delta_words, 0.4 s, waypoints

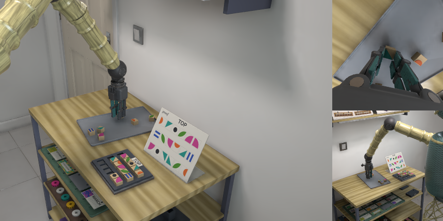R -198 784 1406, 0 100 1, 84 0 -54, 25. Base. Camera 825, 2 47 88, 100 -4 0

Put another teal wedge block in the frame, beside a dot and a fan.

R right 1 up 39 near 25 cw 6 close 10
